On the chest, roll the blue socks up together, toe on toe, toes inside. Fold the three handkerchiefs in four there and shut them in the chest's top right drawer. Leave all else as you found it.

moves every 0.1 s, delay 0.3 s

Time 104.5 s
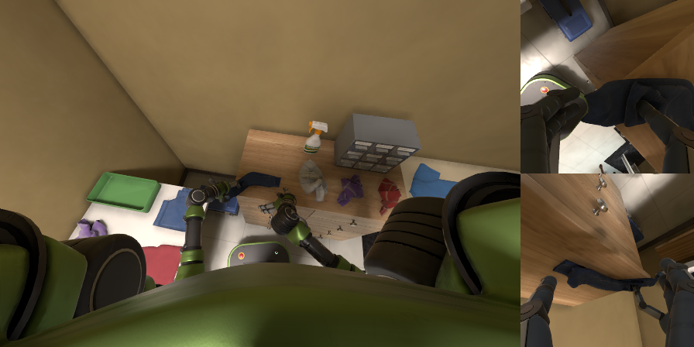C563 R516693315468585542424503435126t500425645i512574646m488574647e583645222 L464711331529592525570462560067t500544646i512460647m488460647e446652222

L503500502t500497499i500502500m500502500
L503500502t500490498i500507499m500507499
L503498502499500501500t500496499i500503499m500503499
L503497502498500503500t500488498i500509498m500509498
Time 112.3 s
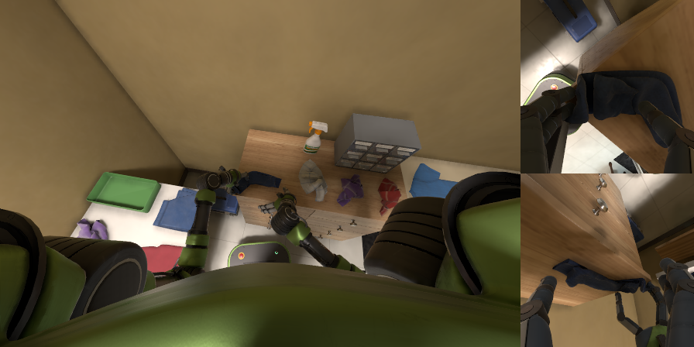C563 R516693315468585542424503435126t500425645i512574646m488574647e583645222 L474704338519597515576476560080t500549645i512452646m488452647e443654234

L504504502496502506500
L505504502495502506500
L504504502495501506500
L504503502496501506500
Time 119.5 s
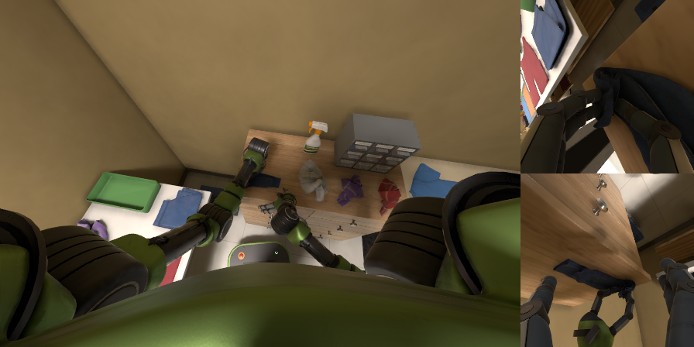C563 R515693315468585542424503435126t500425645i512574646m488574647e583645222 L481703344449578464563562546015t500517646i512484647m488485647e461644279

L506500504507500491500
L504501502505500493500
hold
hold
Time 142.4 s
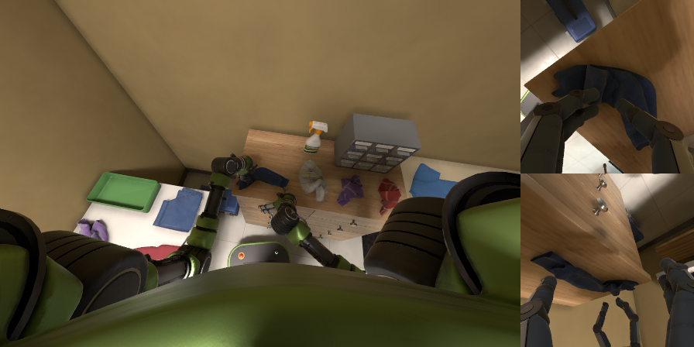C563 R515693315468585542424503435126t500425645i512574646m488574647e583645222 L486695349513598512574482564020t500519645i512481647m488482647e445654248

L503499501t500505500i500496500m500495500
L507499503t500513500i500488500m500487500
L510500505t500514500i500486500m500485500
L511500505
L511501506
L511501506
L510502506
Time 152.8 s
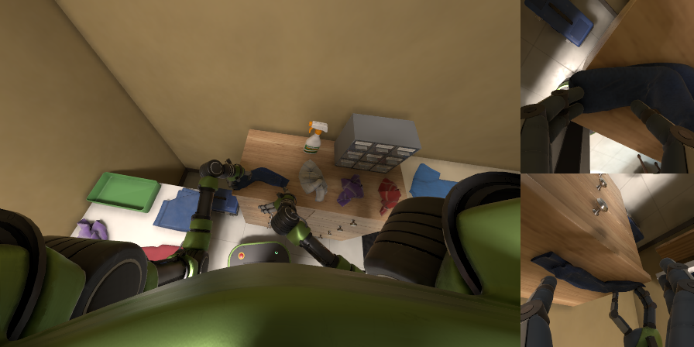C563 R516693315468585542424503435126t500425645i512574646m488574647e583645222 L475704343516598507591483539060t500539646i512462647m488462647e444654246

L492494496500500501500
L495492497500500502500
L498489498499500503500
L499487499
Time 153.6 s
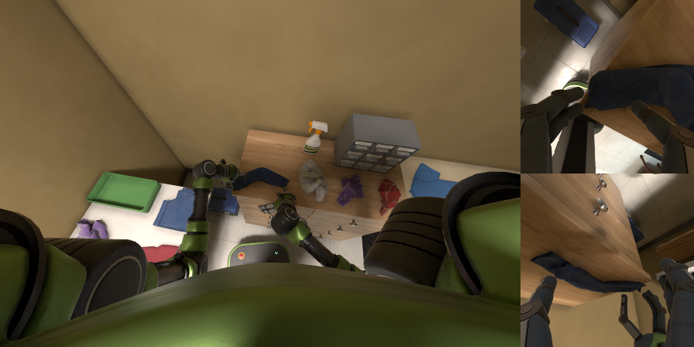C563 R516693315468585542424503435126t500425645i512574646m488574647e583645222 L470701340514599506591485539060t500539646i512462647m488462647e443654244

hold
L505500503499498501500i500501500m500501500
L511500506498496503500t500494499i500505499m500505499
L515500509498493505500t500498500i500502500m500502500
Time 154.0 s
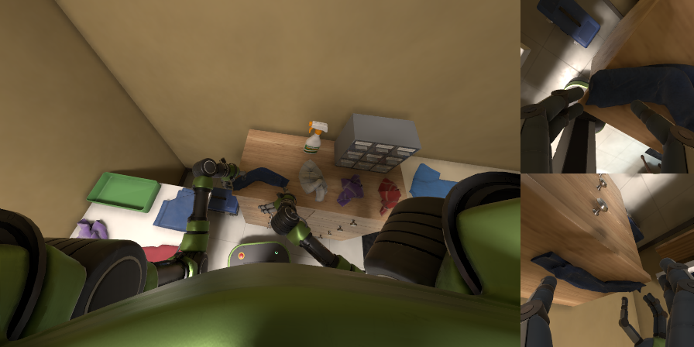C563 R516693315468585542424503435126t500425645i512574646m488574647e583645222 L470699340513599506591486539060t500539646i512462647m488462647e443654244

L517499510497492506500t500491499i500507499m500507499
L516500510497491506500t500501500i500499500m500499500
L514500509497490506500i500499500m500499500
L511501505497491506500
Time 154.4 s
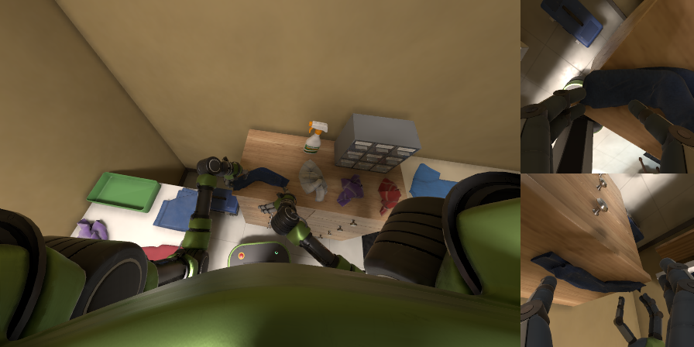C563 R516693315468585542424503435126t500425645i512574646m488574647e583645222 L473699342509600504590490543054t500536645i512465647m488465647e444654246

L507501503498492505500
L504505501
L501509500
L500513499
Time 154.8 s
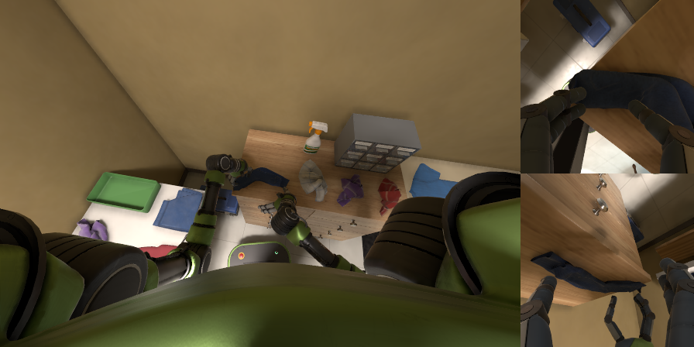C563 R515693315468585542424503435126t500425645i512574646m488574647e583645222 L477700345502600501585498552054t500536645i512465647m488465647e445653250

L500515499
L500512498
hold
L500502499500500500500
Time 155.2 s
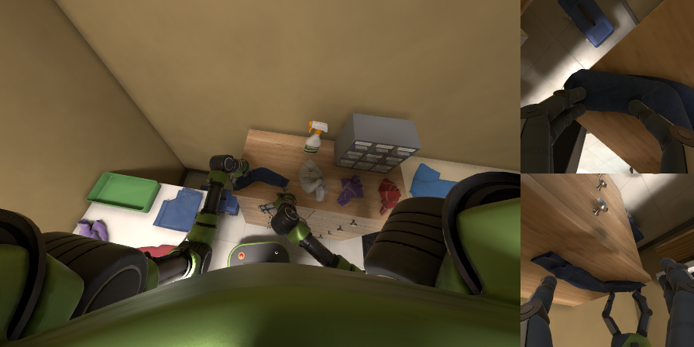C563 R515693315468585542424503435126t500425645i512574646m488574647e583645222 L477702345500600500584500555054t500536645i512465647m488465647e445653251

hold
hold
hold
hold
L499500499
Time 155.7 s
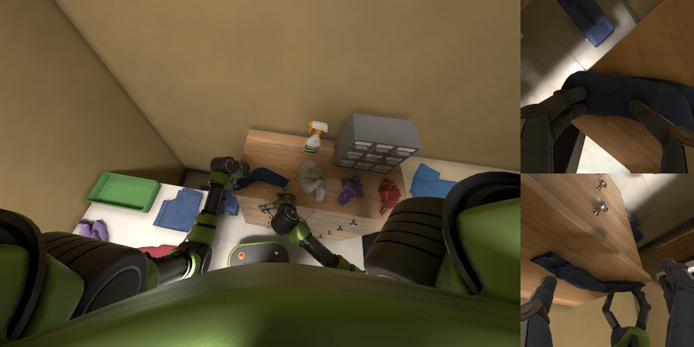C563 R515693315468585542424503435126t500425645i512574646m488574647e583645222 L477705345500600500584500555054t500536645i512465647m488465647e445653251

L499501499
L500502499
L500503499
L500504499
L500504499
L500504499
L500504499
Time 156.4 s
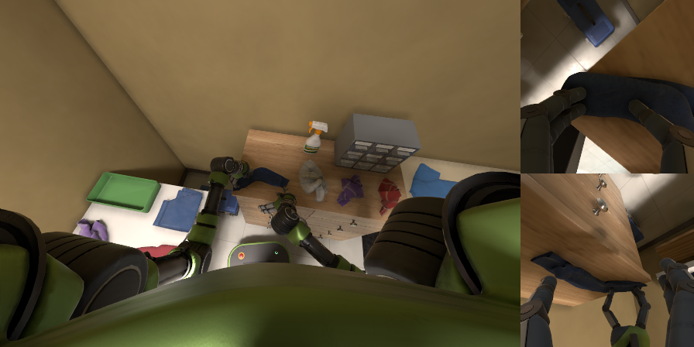C563 R515693315468585542424503435126t500425645i512574646m488574647e583645222 L477706345500600500584500555054t500536645i512465647m488465647e445653251

L500504499
L500504499
L500499499i500499500
hold
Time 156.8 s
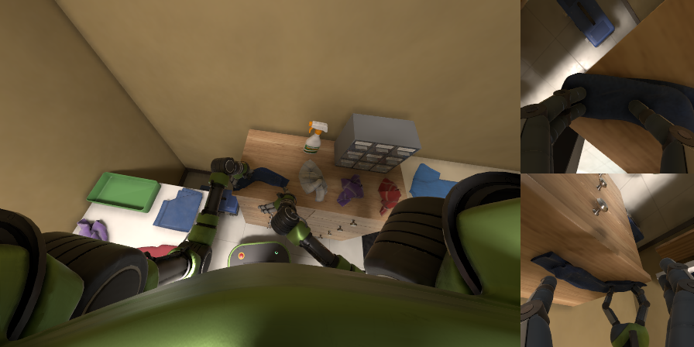C563 R515693315468585542424503435126t500425645i512574646m488574647e583645222 L477707345500600500584500555054t500536645i512465647m488465647e445653251

Lt500501501
hold
hold
hold
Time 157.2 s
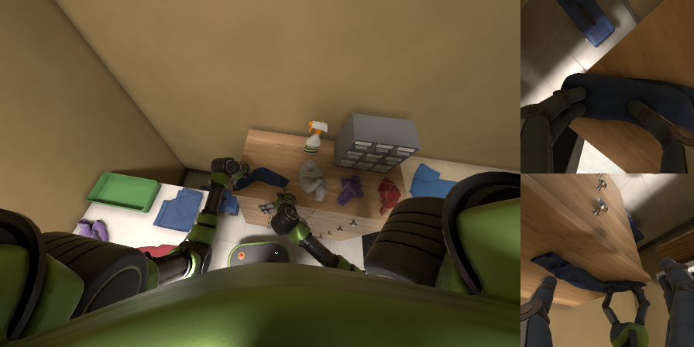C563 R515693315468585542424503435126t500425645i512574646m488574647e583645222 L477707346500600500584500555054t500536645i512465647m488465646e445653251

hold
L499501499
L499502499
hold
L500502498
hold
L500503499
Lt500500499
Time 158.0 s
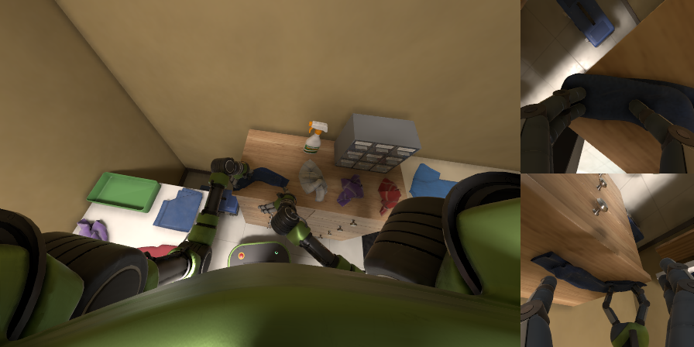C563 R515693315468585542424503435126t500425645i512574646m488574647e583645222 L477707346500600500584500555055t500537646i512465646m488465646e445653251

hold
Lm500499500
hold
Lm500499501
hold
Lt500496501i500504501m500504501
Li500505500m500505500
Lt500495500m500505500
Lt500495500i500505500m500505500
Lt500495500i500505500m500505500
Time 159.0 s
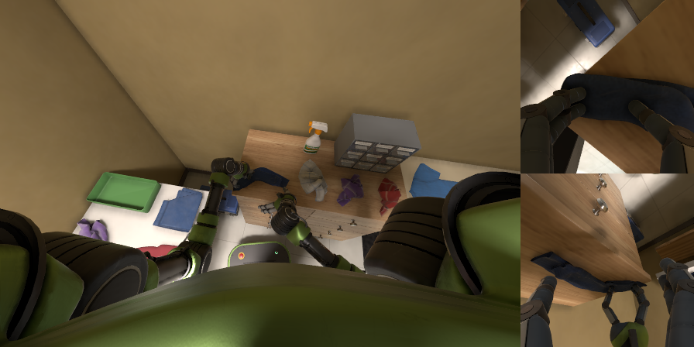C563 R515693315468585542424503435126t500425645i512574646m488574647e583645222 L477707346500600500583500555053t500535645i512466647m488465647e445653251

Lt500495500i500505500m500505500
Lt500495500i500505500m500505500
Lt500495500i500505500m500505500
Lt500495500i500505500m500505500
Lt500495500i500505500m500505500
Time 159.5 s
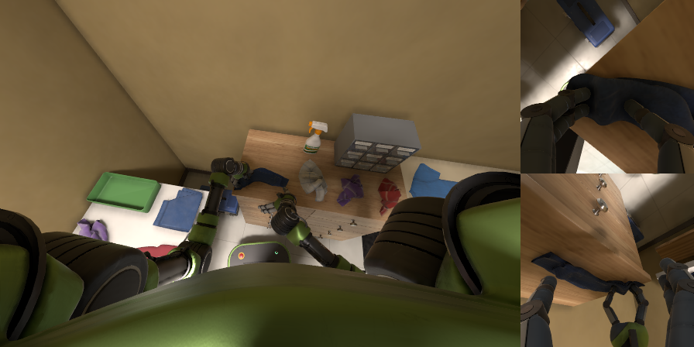C563 R515693315468585542424503435126t500425645i512574646m488574647e583645222 L477707346500600500584500555041t500529645i512472647m488471647e445653251

Lt500495500i500505500m500505500
Lt500495500i500505500m500505500
Lt500495500i500505500m500505500
Lt500495500i500504500m500504500
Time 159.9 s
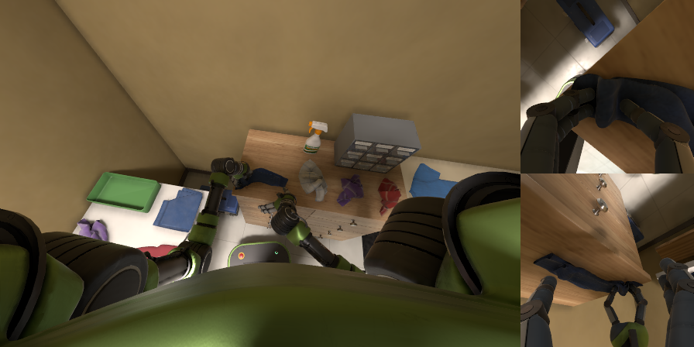C563 R515693315468585542424503435126t500425645i512574646m488574647e583645222 L477707346500600501584500555030t500524645i512477646m488476646e445653251

Lt500495500i500504500m500504500
Lt500496500i500504500m500504500
Lt500496500i500504500m500504500
L499503498t500496500i500504500m500504500
Lt500496500i500504500m500504500
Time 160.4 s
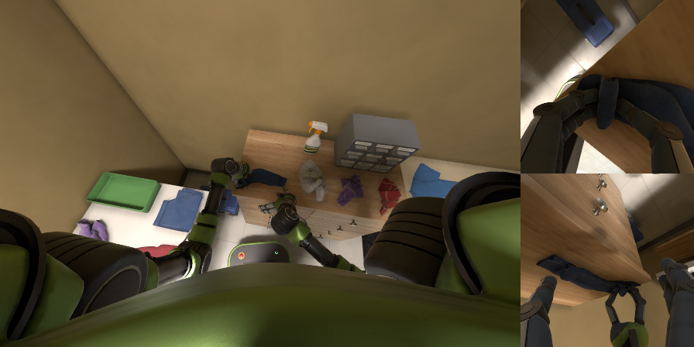C563 R515693315468585542424503435126t500425645i512574646m488574647e583645222 L477707346500600501584500555017t500517645i512483646m488483646e445653251

Lt500496500i500504500m500504500
Lt500496500i500504500m500504500
Lt500496500i500504500m500504500
Lt500495500i500504500m500504500
Lt500501500i500505500m500505500
Lt500501500i500505500m500505500
Li500506500m500506500
L500503499i500506500m500506500
L500502499i500507499m500507499
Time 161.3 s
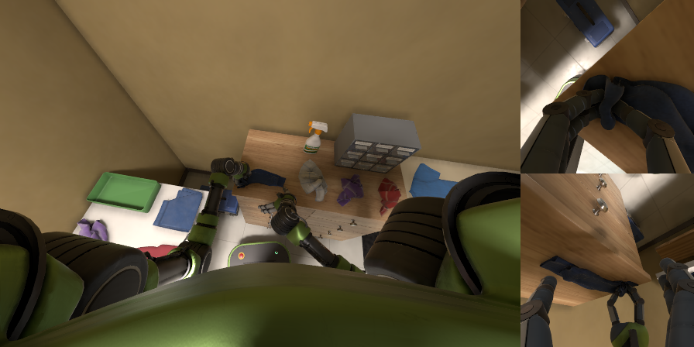C563 R515693315468585542424503435126t500425645i512574646m488574647e583645222 L477707346500600501584500555005t500513646i512491647m488490647e445653251

Lt500494498i500505498m500505498
Lt500485494i500511495m500511495
Lt500478489i500516491m500516491
L500503499t500477488i500518491m500517491
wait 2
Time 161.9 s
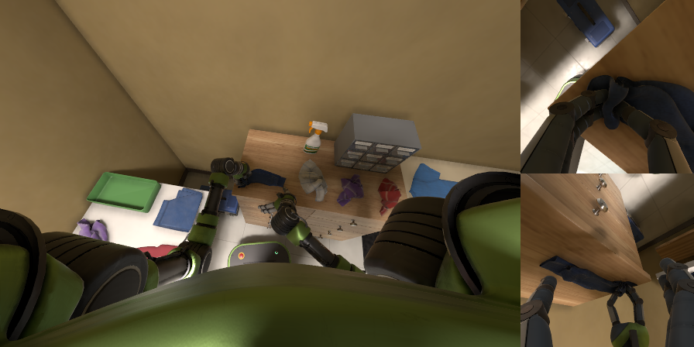C563 R515693315468585542424503435126t500425645i512574646m488574647e583645222 L477707346500600501584500555002t500513646i512495647m488493647e445653251

hold
hold
hold
hold
hold
L500503499
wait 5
L500502499
hold
hold
L500503499
hold
hold
hold
L499502499
hold
hold
L500498499
L500495499
L500490499
L500487499
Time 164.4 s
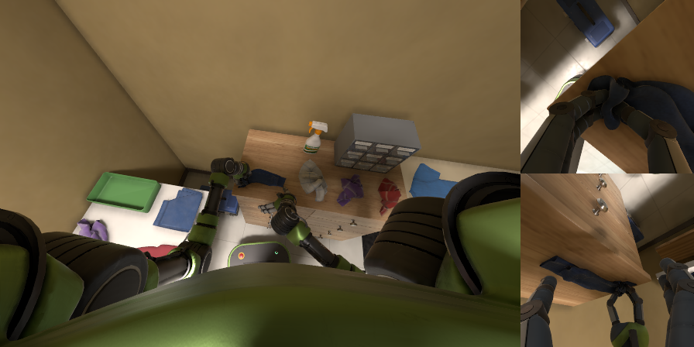C563 R515693315468585542424503435126t500425645i512574646m488574647e583645222 L477707346500600501584500555001t500512645i512495647m488494647e445653251

L500485499
L500485499
L501484500
L502484501
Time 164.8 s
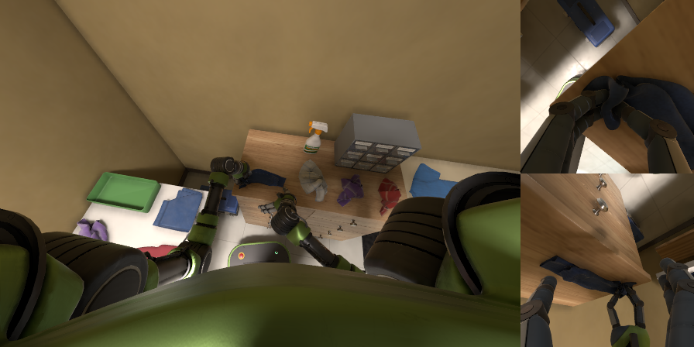C563 R516693315468585542424503435126t500425645i512574646m488574647e583645222 L477705345500600500584500555001t500512645i512495647m488494646e445653251

L504484503
L505484504
L506485505
L506486505
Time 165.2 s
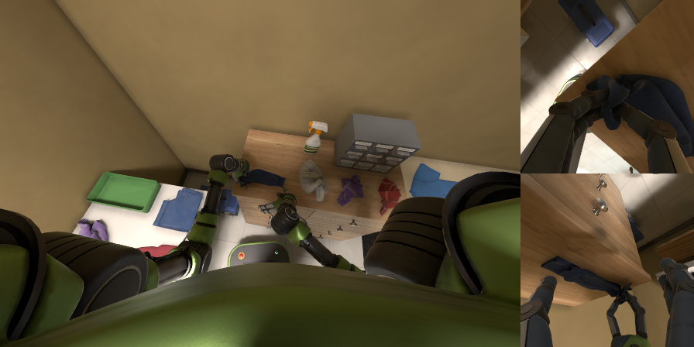C563 R515693315468585542424503435126t500425645i512574646m488574647e583645222 L478701346500600500583500555001t500512645i512495647m488494646e445653252

L506487505
L506489504
L505492503
hold
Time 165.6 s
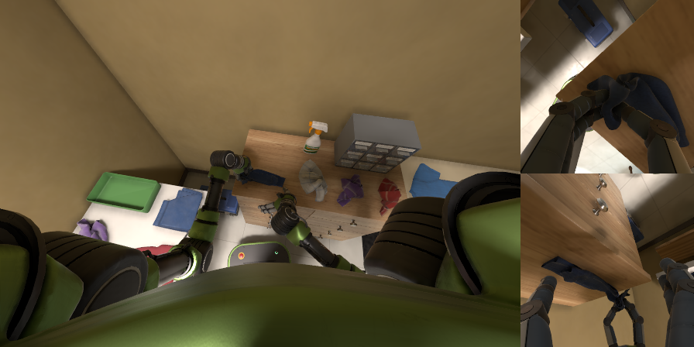C563 R515693315468585542424503435126t500425645i512574646m488574647e583645222 L479696347500600500584500555001t500512645i512495647m488494646e446653254

hold
L500499499
hold
hold
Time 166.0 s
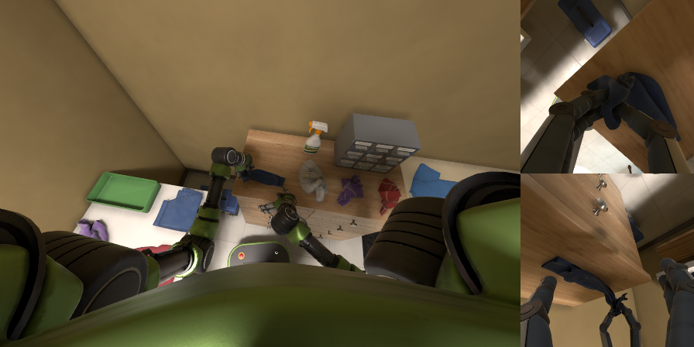C563 R515693315468585542424503435126t500425645i512574646m488574647e583645222 L481693349500600500583500555001t500512645i512495647m488494646e447653256

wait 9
L499500498502500497500
L499500498505500493500
L498500497507500489500
L498500497509500487500
L497501497509500486500
L498501497510500486500
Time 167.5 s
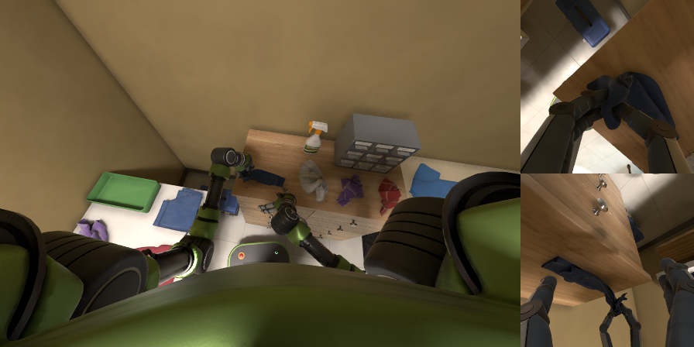C563 R515693315468585542424503435126t500425645i512574646m488574647e583645222 L481693348502600502584497555001t500512645i512495647m488494646e446653255

L498502497510500485500
L498502497510500485500
L498502497510500484500
L498503496511500484500
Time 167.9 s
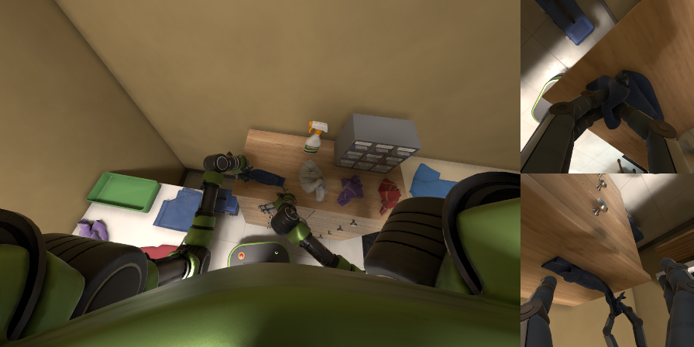C563 R516693315468585542424503435126t500425645i512574646m488574647e583645222 L481694348517598511582480554001t500512645i512495647m488494646e444654248

L498503496511500484500
L498502497511500484500i500517491
L498502497510500484500
L498502498510499485500
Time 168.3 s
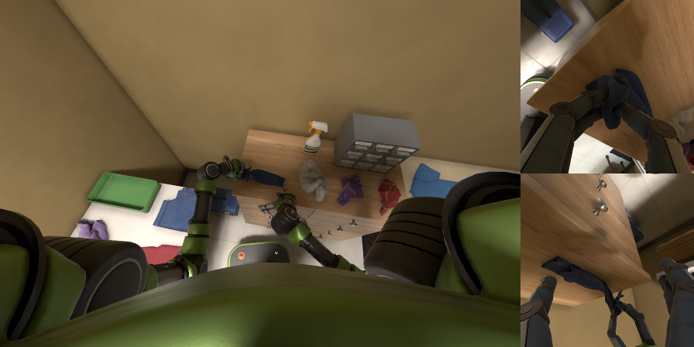C563 R516693315468585542424503435126t500425645i512574646m488574647e583645222 L481694348533592521577461550000t500512645i512495647m488495646e443654241

L498502497510499485500
L499502497510500486500
L499502498509500487500
L499502498508500488500
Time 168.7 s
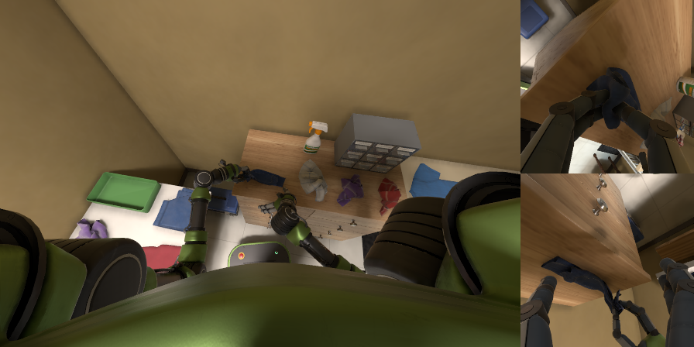C563 R516693315468585542424503435126t500425645i512574646m488574647e583645222 L481695347548582531569443545000t500512645i512495647m488495646e444654236

hold
L499500499503500495500
hold
hold
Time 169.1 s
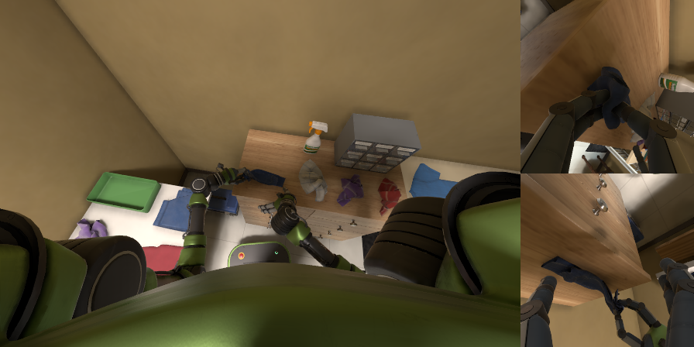C563 R516693315468585542424503435126t500425645i512574646m488574647e583645222 L481695347559571539559429539000t500512645i512495646m488495646e444654234

hold
L500500499
hold
hold
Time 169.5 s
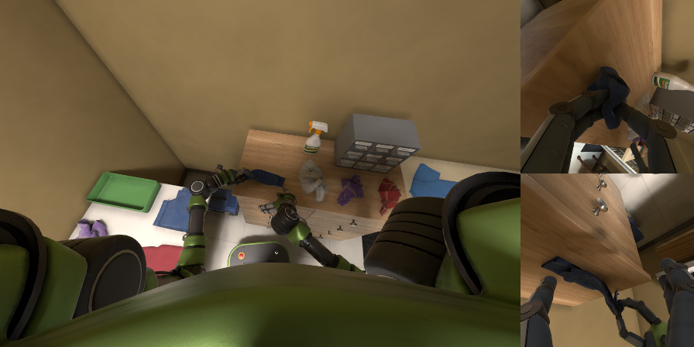C563 R516693315468585542424503435126t500425645i512574646m488574647e583645222 L481695347562567540556426537000t500512645i512495646m488495646e444654234

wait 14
L501503499
L502506499
L502509499
L502510499
L502510500
L501510500
L501509500
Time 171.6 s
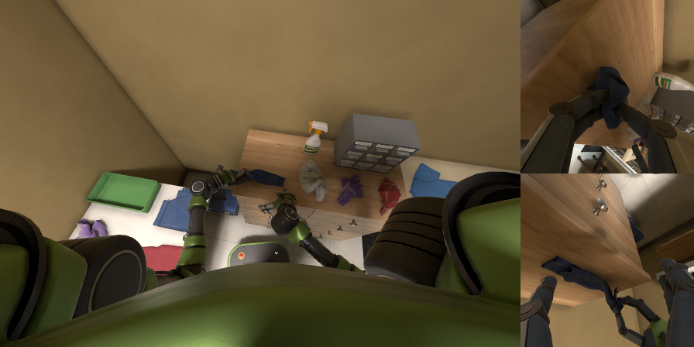C563 R516693315468585542424503435126t500425645i512574646m488574647e583645222 L481697347562567540556426537000t500512645i512495646m488495646e444654234

L500508499
L499508498
L498507497500500501500
L495506495
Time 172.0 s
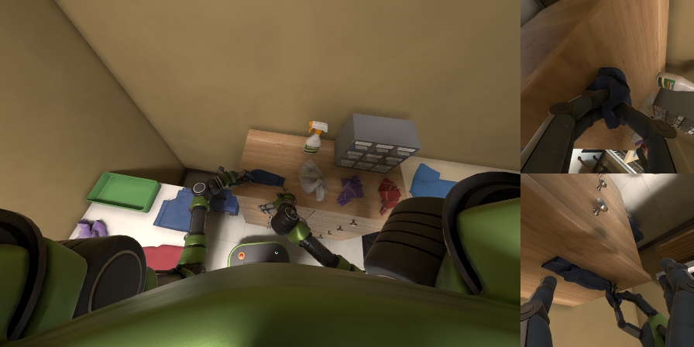C563 R516693315468585542424503435126t500425645i512574646m488574647e583645222 L481700347562567540556426537000t500512645i512495646m488495646e444654235

L493505493
L492504492499500501500
L491503492499500502500
L492502492498500503500
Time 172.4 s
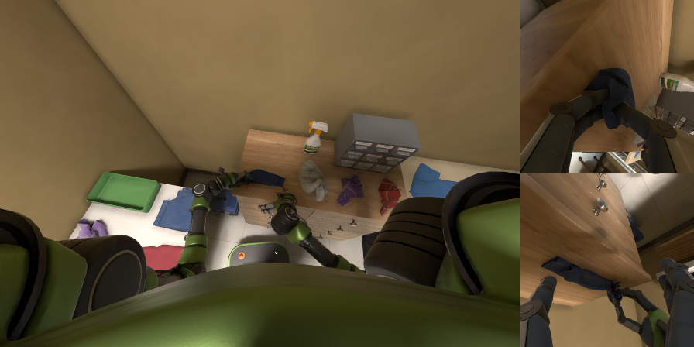C563 R516693315468585542424503435126t500425645i512574646m488574647e583645222 L481703347562567540556426537000t500512645i512495646m488495646e444654235

L492502492498500503500
L492502492498500503500
L493502493498500503500
L493502493498500503500
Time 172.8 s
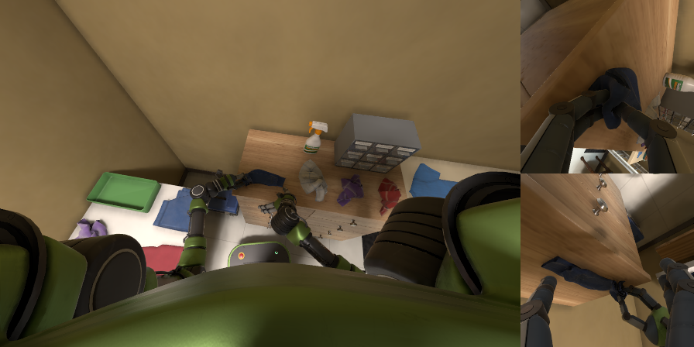C563 R516693315468585542424503435126t500425645i512574646m488574647e583645222 L478704344561569540558428538000t500512645i512495646m488495646e444654233

L494501494498500503500
hold
hold
hold
